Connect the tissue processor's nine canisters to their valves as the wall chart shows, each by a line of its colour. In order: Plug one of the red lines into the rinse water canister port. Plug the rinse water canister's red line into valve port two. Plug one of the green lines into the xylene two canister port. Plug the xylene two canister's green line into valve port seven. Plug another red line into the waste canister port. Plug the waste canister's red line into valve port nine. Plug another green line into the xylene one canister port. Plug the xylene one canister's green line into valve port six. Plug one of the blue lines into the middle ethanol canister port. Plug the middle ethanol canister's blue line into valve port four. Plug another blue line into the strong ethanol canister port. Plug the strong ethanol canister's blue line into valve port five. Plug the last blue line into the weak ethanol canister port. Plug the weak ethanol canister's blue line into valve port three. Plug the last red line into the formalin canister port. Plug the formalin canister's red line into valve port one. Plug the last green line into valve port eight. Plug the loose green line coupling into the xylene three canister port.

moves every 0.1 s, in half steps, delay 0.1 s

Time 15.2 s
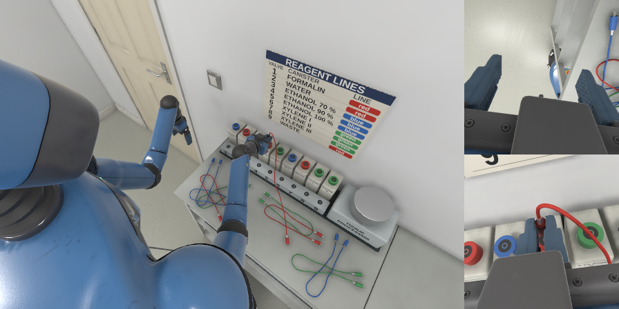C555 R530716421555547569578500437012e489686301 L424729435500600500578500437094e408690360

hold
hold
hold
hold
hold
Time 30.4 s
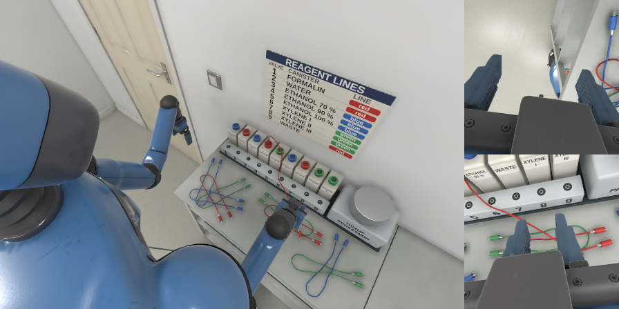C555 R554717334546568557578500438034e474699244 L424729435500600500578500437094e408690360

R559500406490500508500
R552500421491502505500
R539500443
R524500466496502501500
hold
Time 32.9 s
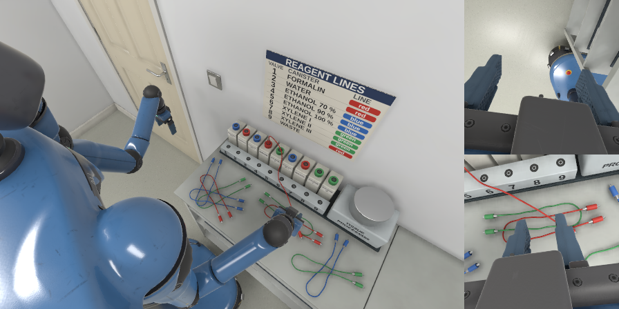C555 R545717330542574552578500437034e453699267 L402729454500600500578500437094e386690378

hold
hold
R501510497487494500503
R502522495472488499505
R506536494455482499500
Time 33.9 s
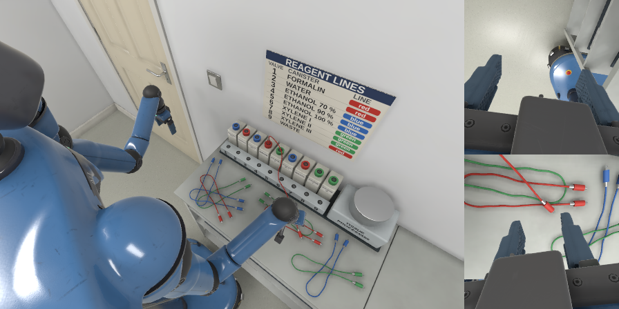C555 R548733327528596508593475474047e471699279 L402729453500600500578500437094e385690378

R510556486436464523500
R512554487439466524500
R524556489449470525500
R533558492461476523500
R534548494476486515500
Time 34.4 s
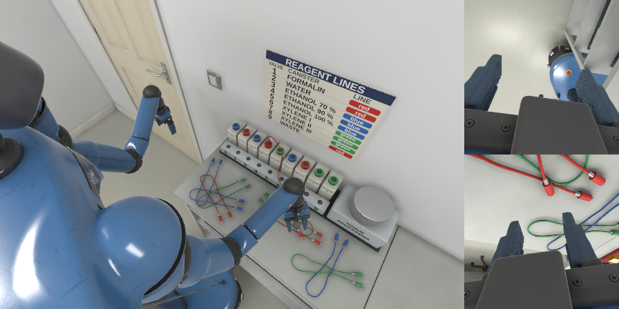C555 R553748324512591461599493515051e488692295 L402729454500600500578500437094e385690378

R528534496488494507503
R514518497496498501500
R504504499
hold
R498500501500500500503
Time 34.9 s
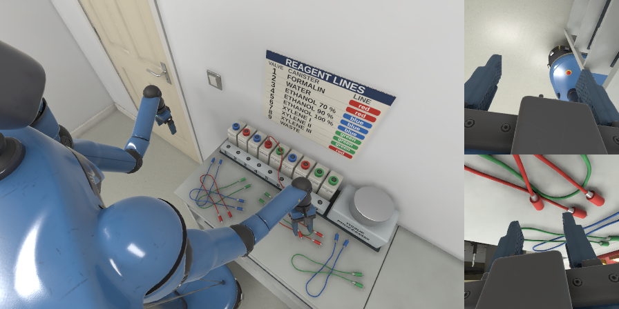C555 R558755323509588454598500520054e493689299 L402729453500600500578500437094e385690378

hold
R500500500
hold
hold
hold
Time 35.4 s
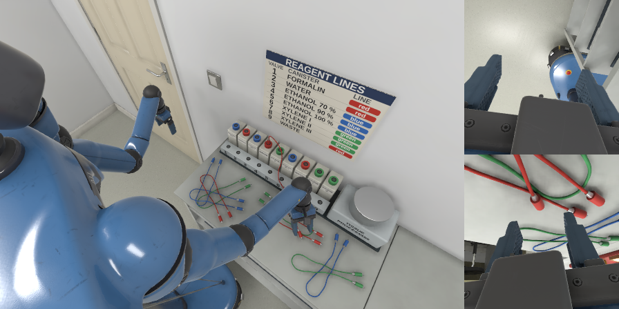C555 R558755323509588454598500520054e493689299 L402729453500600500578500437094e385690378

hold
R501508502511496502480
R499518503521492505500
R496526501528490507500
R497528503531490508500
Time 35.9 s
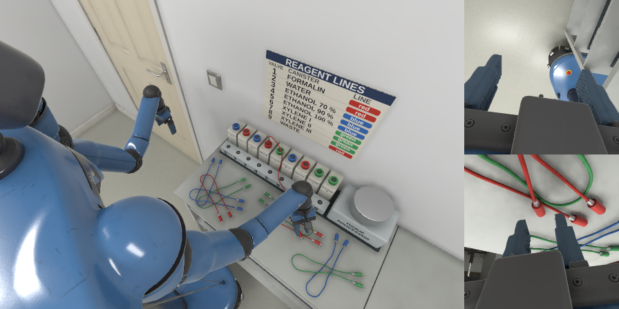C555 R558757323509593463597500524034e492691296 L402729454500600500578500437094e385690378

R497528503524492506500
R499526503516496503500
R501526502
R500522500
R500512500500498500500
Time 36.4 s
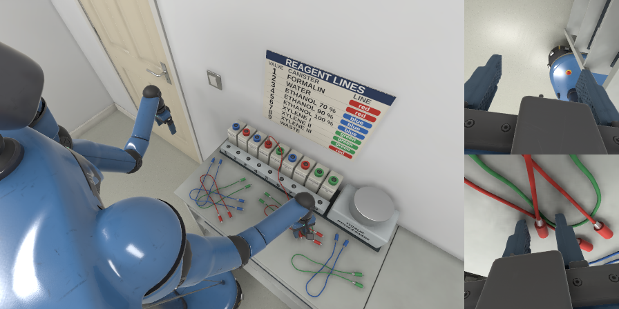C555 R558765324506598479596500528034e490693291 L402729453500600500578500437094e385690378

hold
R500504500500500500466
hold
hold
hold
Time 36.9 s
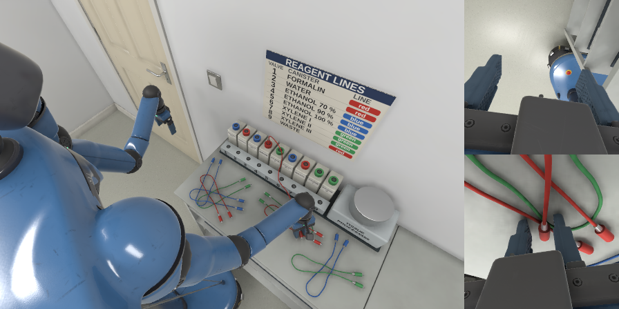C555 R557765324506598479596500529016e490693291 L401729453500600500578500437094e385690378

hold
hold
hold
hold
hold
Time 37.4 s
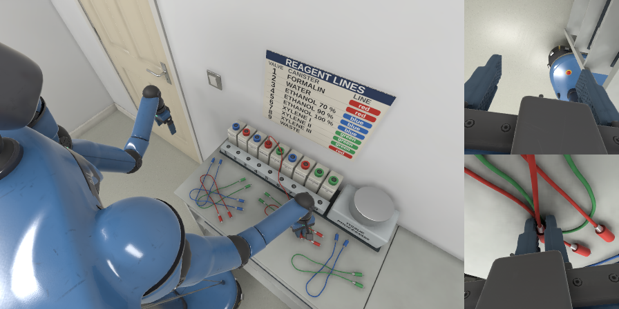C555 R557765324506598479596500529012e490693291 L401729453500600500578500437094e385690378

hold
hold
hold
hold
R502482499504502499500
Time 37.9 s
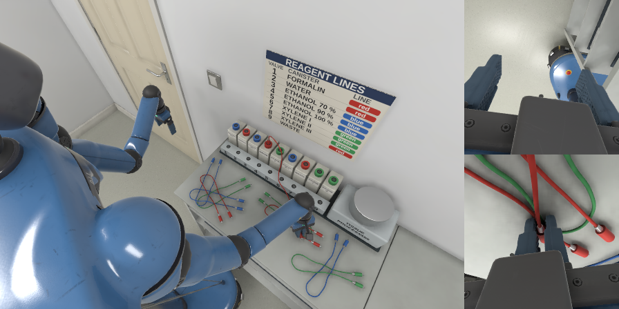C555 R557765324506598479596500529012e490693291 L401729453500600500578500437094e385690378

R500456500509506495500
R493428509516510490500
R482408519525516487500
R464404536536524483500
R450410550546530481500
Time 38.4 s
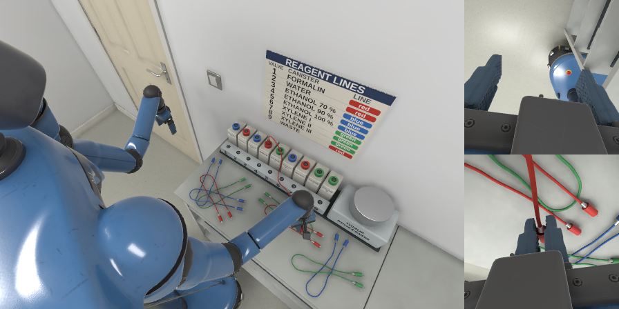C555 R554746329516599497598485515012e480697284 L402729453500600500578500437094e385690378

R443414559551530482500
R442416564554530485500
R439426571555530487500
R434438577553528489500
R431454585550522492500
